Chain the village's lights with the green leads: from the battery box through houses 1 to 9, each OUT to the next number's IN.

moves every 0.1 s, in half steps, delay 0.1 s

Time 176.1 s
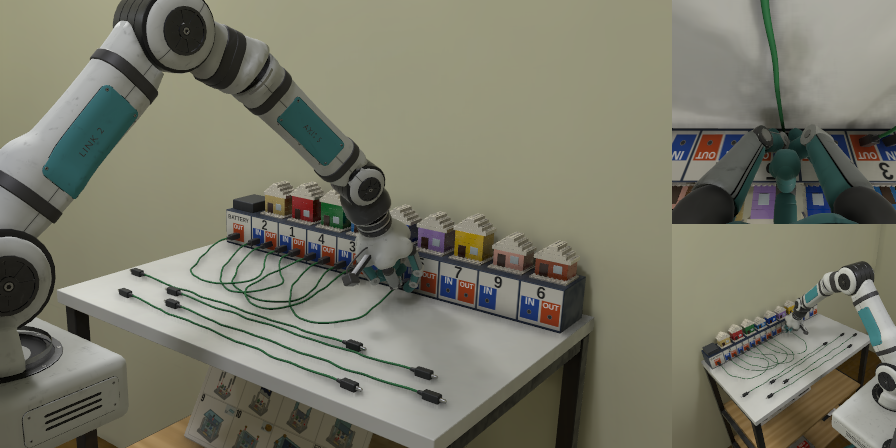C516 R530625583533585542496457590017t500514625i486508608m507509647r516481581l490496646e447513500

Rt500514476m488487490l516507490
Rm486487488l518509487
Rt500514475m483486486l519511485
Rt500514474m482487485l518513485
Rm481488484l518514484
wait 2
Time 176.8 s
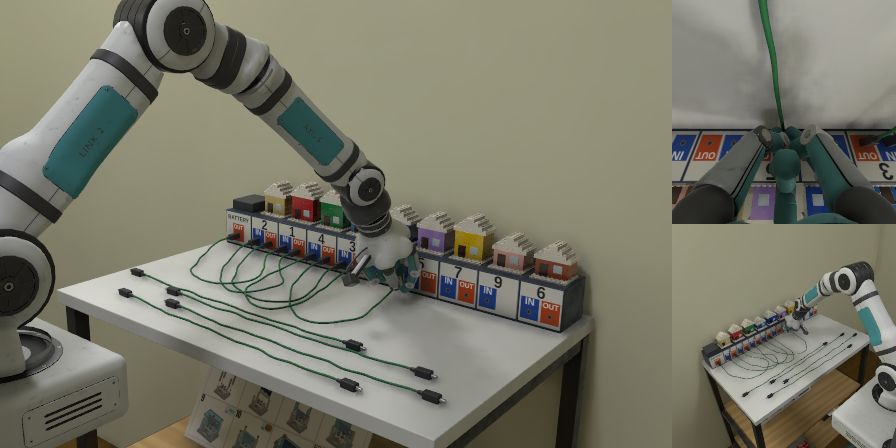C516 R530625583533585542496457590015t500514625i486508608m506505645r516481581l493497646e447513500

R500498502
R503496506
R507496509
R510494513
R512494517
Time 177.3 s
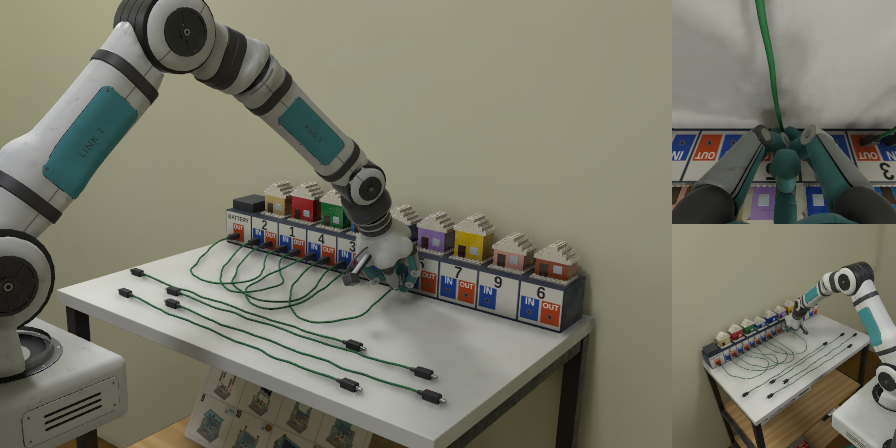C516 R530625583532585541496458591014t500513625i486508608m506502643r516481581l496495644e448514501

R512494519t500514476m491500498l503508498
R514492520m486503498l503513497
R516494520m482503498l503518497
R514492516m480500495l506519494
R512490515t500514475m479499493l508519492
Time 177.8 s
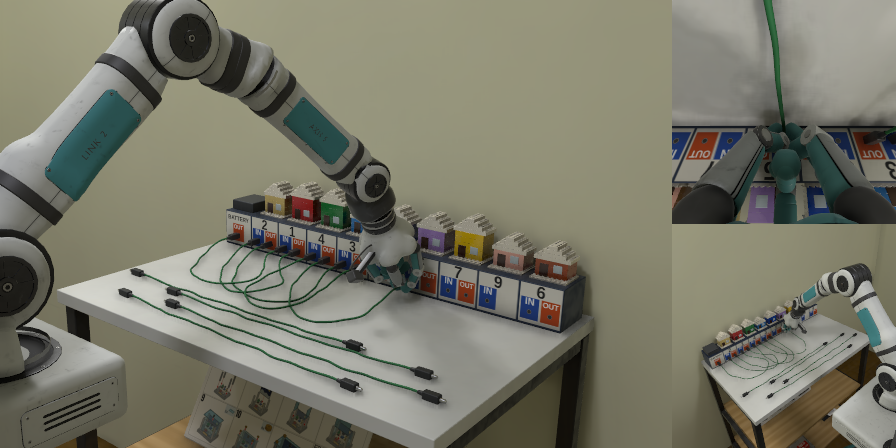C516 R532625585532586541496458591016t500514626i486508608m510500644r516481581l497491644e449516502

R507494509t500514474m478497490l510520489
R502496502
R500496496
R497496494
R498496496
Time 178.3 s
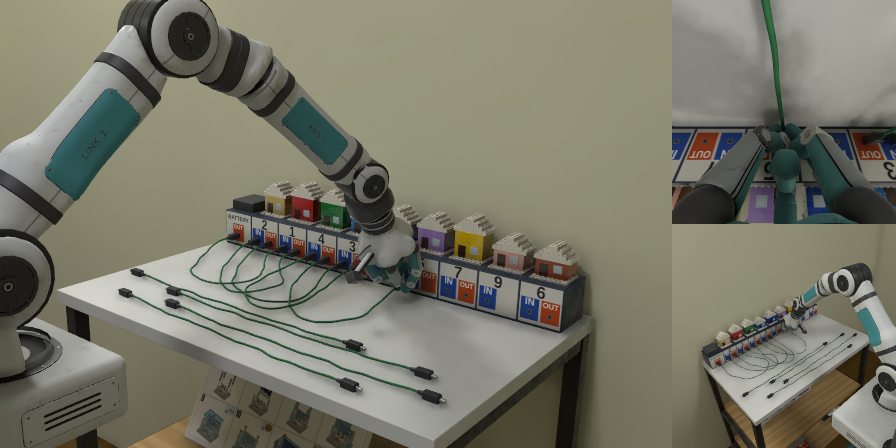C516 R531625584532585541496458591014t500514625i486508608m507501646r516481581l495493645e448515502

hold
hold
hold
Rm506509501l490497501
Rt500514476
Rm507509501l490496501
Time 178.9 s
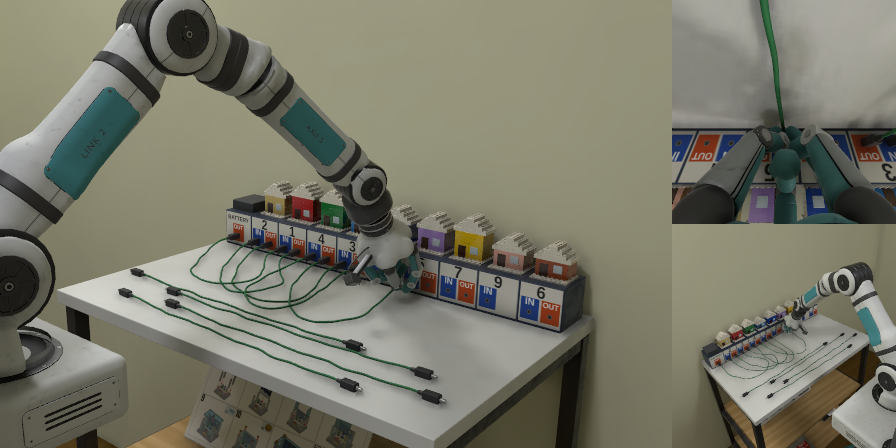C516 R531625584533585541496457590017t500514625i486508608m509508646r516481581l489494646e448514501

Rm506509500l490496500
R500498498m503505500l495499500
Rt500514474m499502500l499502500
hold
Rm498499500
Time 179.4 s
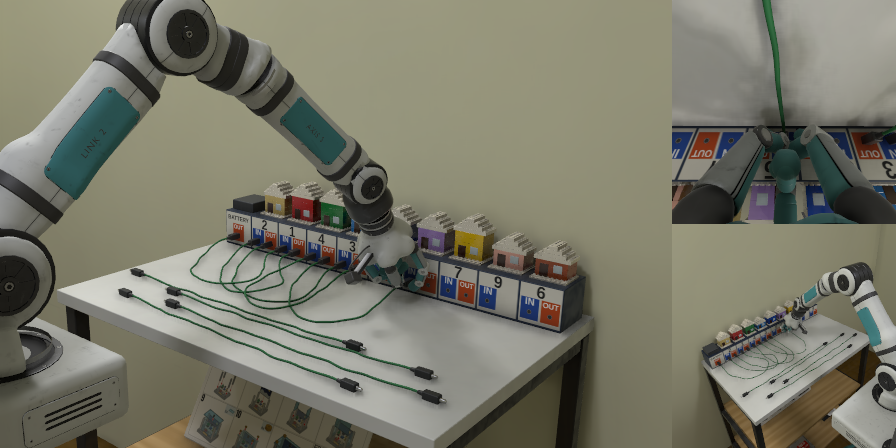C516 R531625584533585542496457590023t500514625i486508608m512516647r516481581l481493646e448514501

Rt500514476l501501500
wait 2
R488484485
R475472475500498500500t500514474
R447468476500488500500
R420474485500476500500
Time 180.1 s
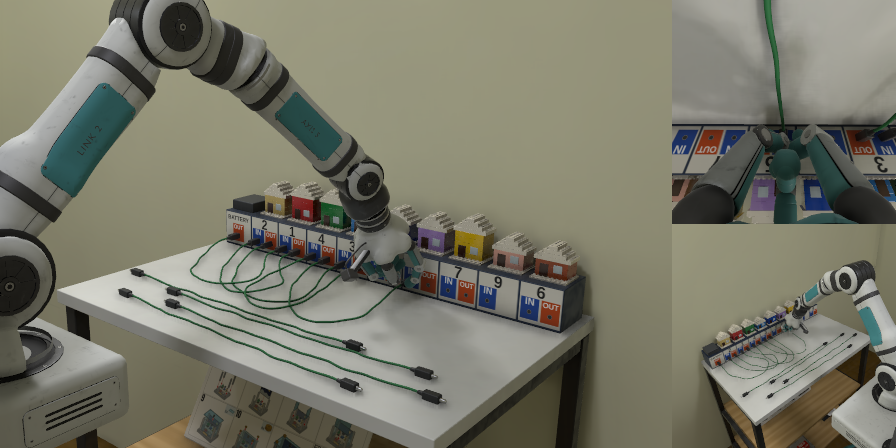C516 R529622582533585542495457590022t500514626i486508608m511515646r516481581l482494646e446511499

R398484502500464500500t500514476
R385494517500456502500
R380500524500450502500
R378500526500450500500
R376498525500450500500t500514474
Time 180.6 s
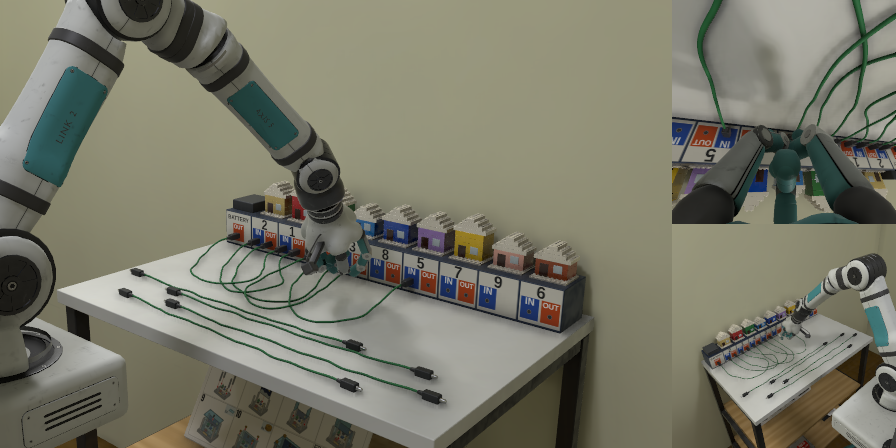C516 R501619584517585550466457584022t500514626i486508608m511515646r516481581l482494646e435503494

R376498525500450502500
R378498526500450502500
R380498526500450502500t500514476
R378498526500450502500
R378498526500450502500
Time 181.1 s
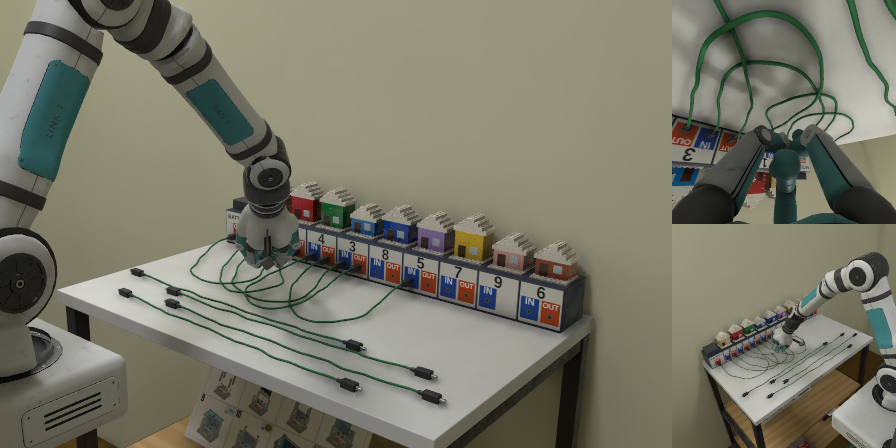C516 R464619592491585552430458557022t500514626i486508608m511515646r516481581l482494646e425500494

R378498528500450502500
R378498528500450502500t500514474
R378498528500450500500
R380498526500452500500
R392498525502458502500t500514476
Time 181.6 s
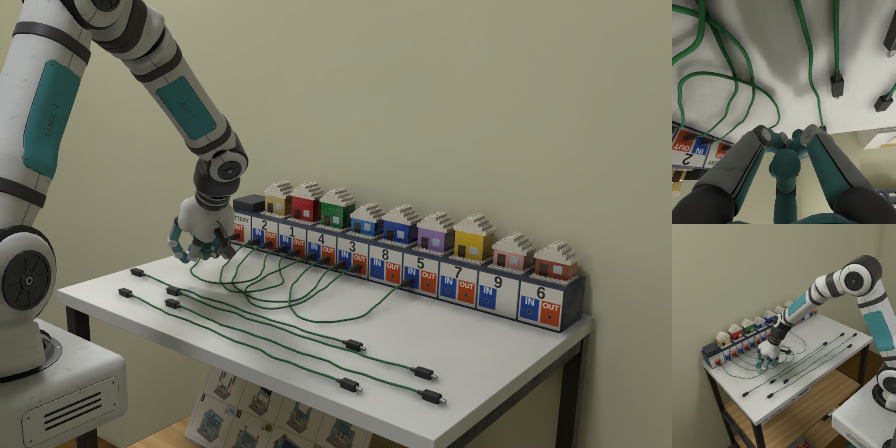C516 R431619600469585542411458520022t500514625i486508608m511515646r516481581l482494646e419502501

R410498521500464502500
R435498516500472502500
R457498509500482502500
R478498503500490502500t500514474
R494496499
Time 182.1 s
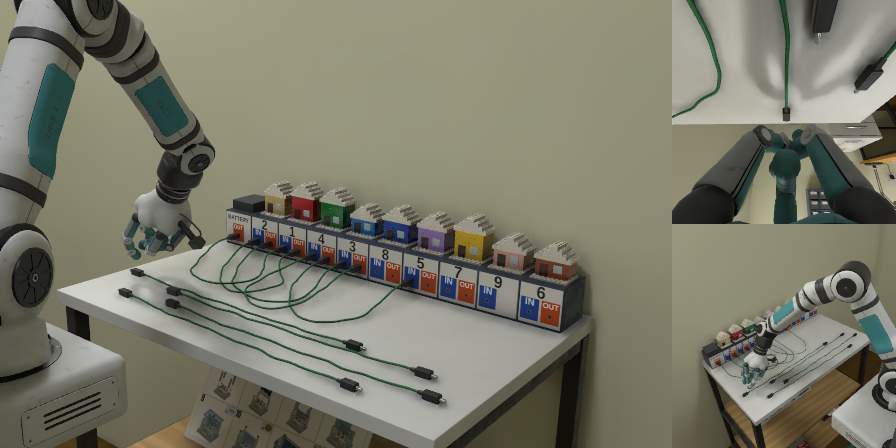C516 R412619604459585533410457497022t500514626i486508608m511515646r516481581l482494646e416504505

R500496498502500500500
Rt500514476
hold
hold
R500520500
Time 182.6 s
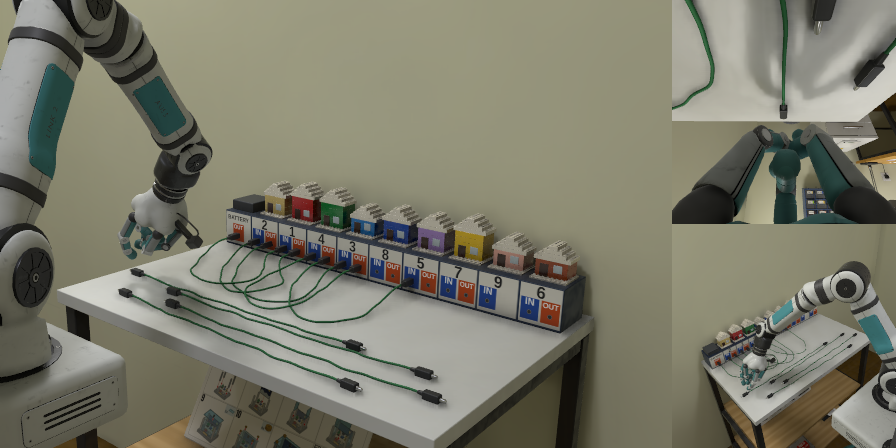C516 R411619604458585532410457495022t500514626i486508608m511515646r516481581l482494646e416504505

R496540502t500514474
R493546505
R491536505
R494520503t500514476
R498504500
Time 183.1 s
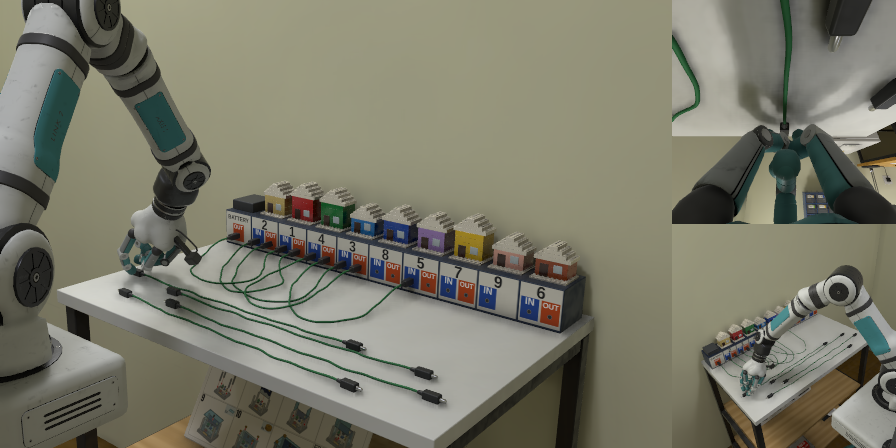C516 R409628606458585532410457495022t500514625i486508608m511515646r516481581l482494646e417508511

hold
hold
Rt500514474
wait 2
R502496496t500514476
hold
R502496496
hold
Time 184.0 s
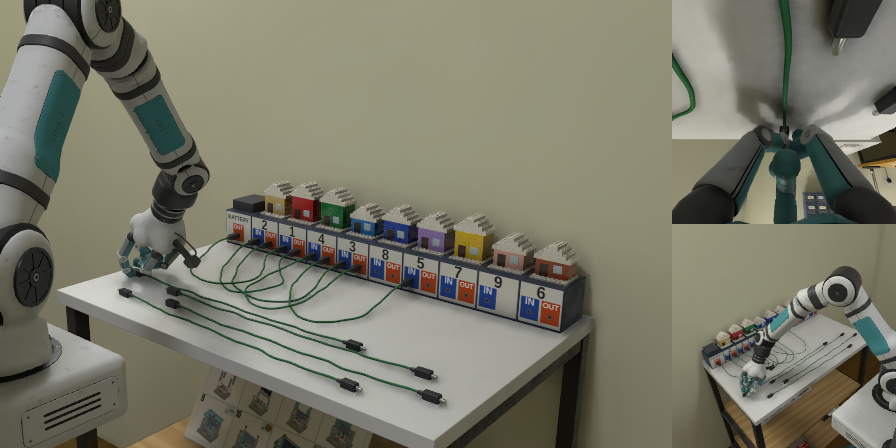C516 R409628606458585532410457495022t500514626i486508608m511515646r516481581l482494646e417508511

Rt500514474
hold
Rm493492499l510504499
Rt500514476m487483487l520507487
Rm487483487l520507487
Rm487483486l520507486
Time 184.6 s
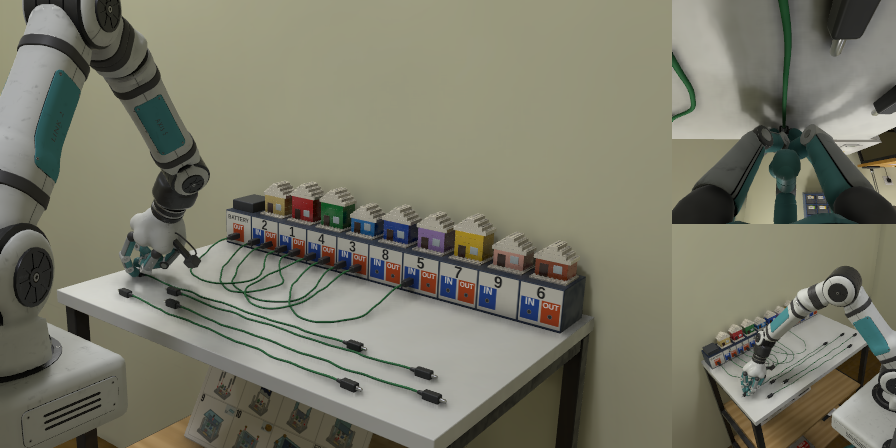C516 R409628606458585532410457495017t500514626i486508608m509507644r516481581l490494644e417508511

Rm485486485l518510485
Rt500514474m483487485l517512485
hold
hold
Rt500514477
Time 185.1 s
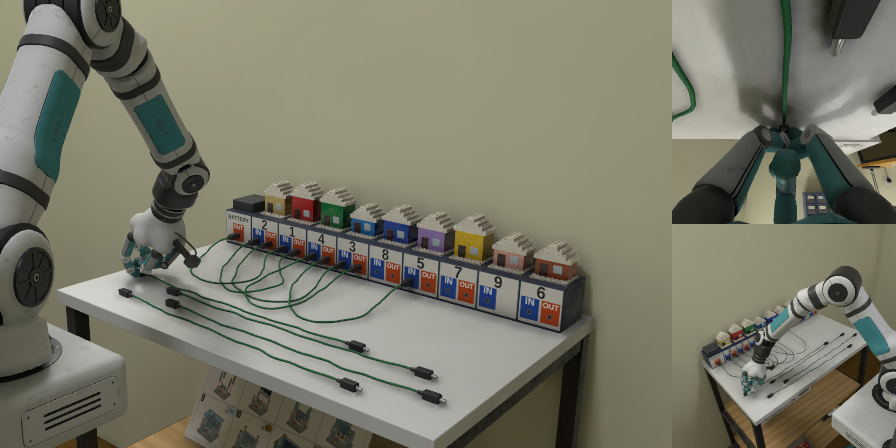C516 R409628606458585532410457495017t500514625i486508608m509507643r516481581l491494643e417508511

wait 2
R500480498500508500500
R502462498500516500500
R510450501500530500500
R525452507500546500500
R555468524500556500500
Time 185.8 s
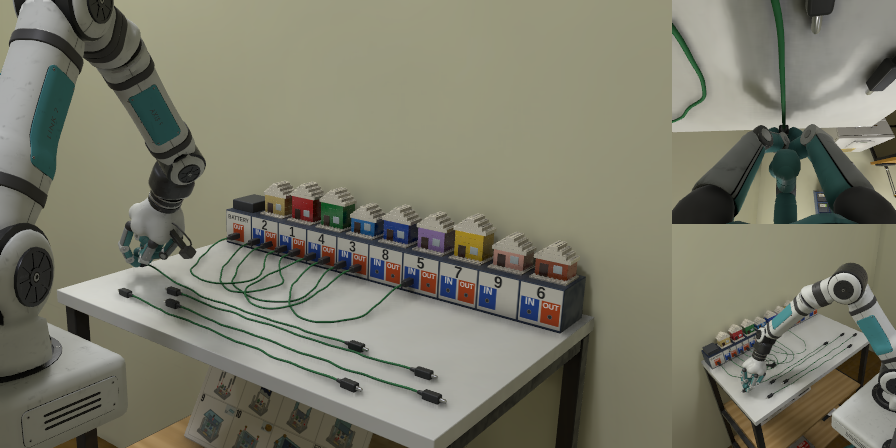C516 R410622606463585537410457507017t500514626i486508608m509507643r516481581l491494643e415504506

R583490535500562500500
R598500543500564500500
R601500538500564500500
R611500523502562500500
R619500504502558500500
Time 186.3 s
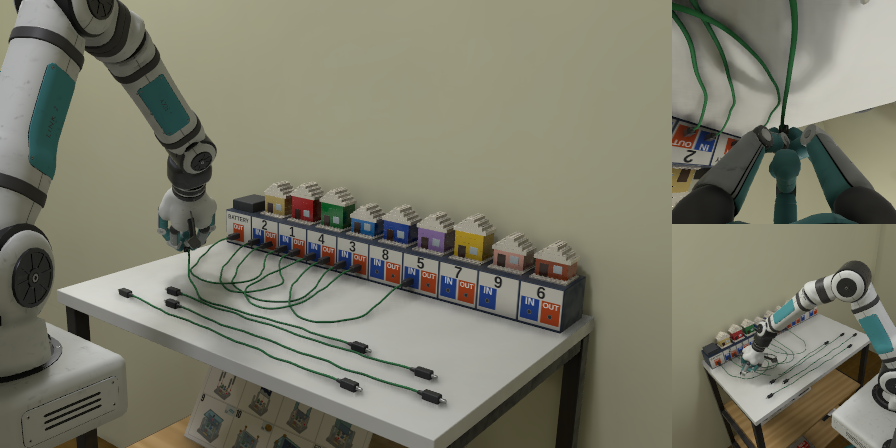C516 R435619617491585552431457558017t500514626i486508608m508507643r516481581l491494643e418504506

R622498478502548498500
R622498456502538498500
R618498440502530500500
R617500432500526500500
R615498432500524498500
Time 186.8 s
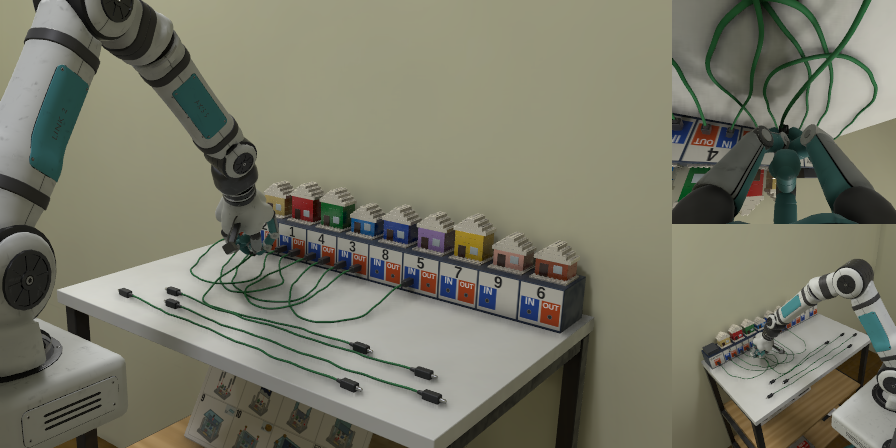C516 R465619609509584553455456578017t500514626i486508608m508507643r516481581l491494643e424504503

R615498432500524498500
R615500432502524498500
R615500432502524498500
R615500432500526500500
R615498432500524500500
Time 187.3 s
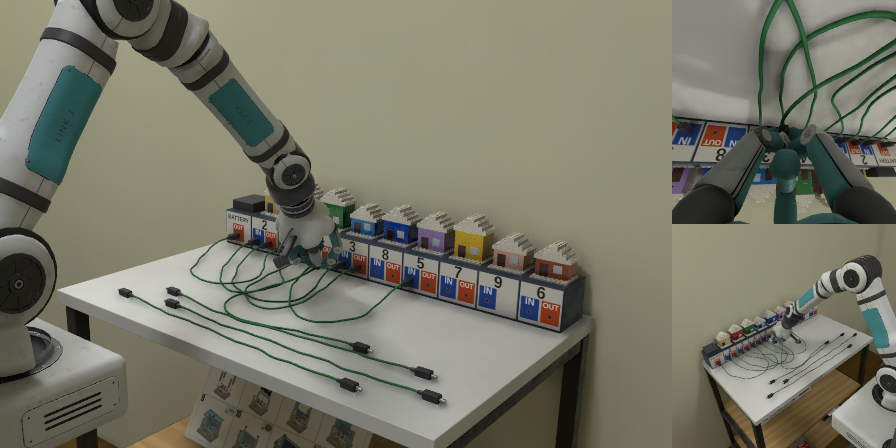C516 R499619590523584550475455586017t500514625i486508608m508507643r516481581l491494643e434504496

R615498432502524498500
R613500436502524498500
R603508452500520498500
R589518471500516498500
R562524493
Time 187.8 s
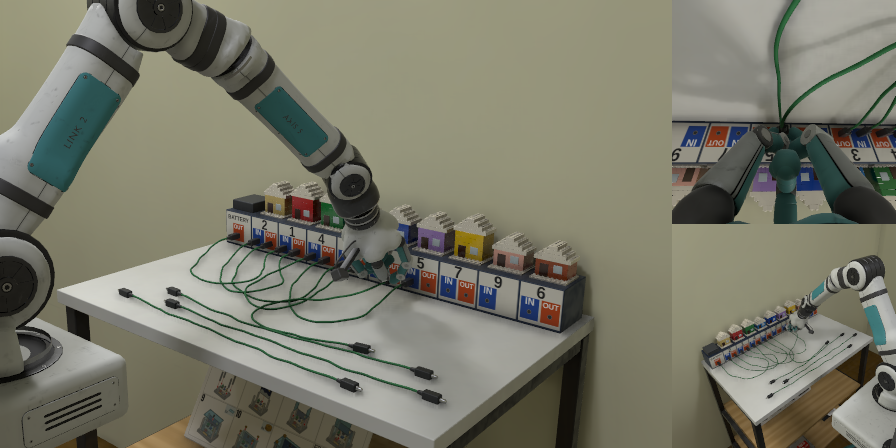C516 R529620575532583545492455589017t500514626i486508608m508507643r516481581l491494643e446509495

R535522508
R513512509
R502502502500502500500
hold
hold
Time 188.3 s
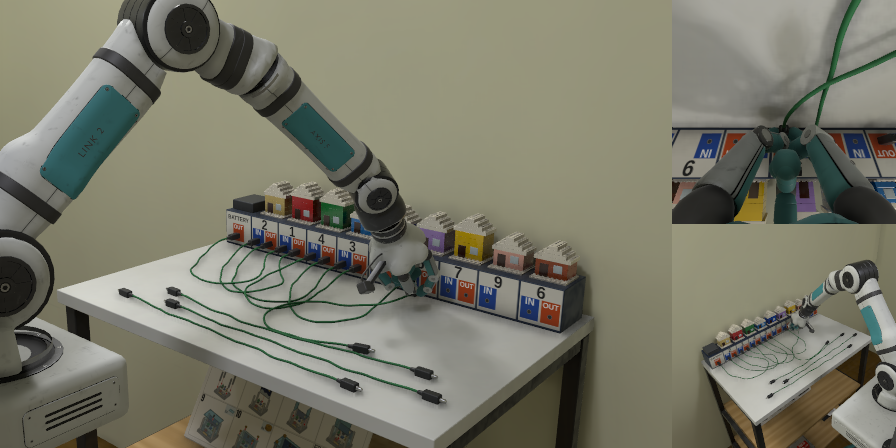C516 R536624576534583544495455589017t500514626i486508608m508507643r516481581l491494643e449513497

hold
R505498507
R510496515
R510496515
R509496511502500498500
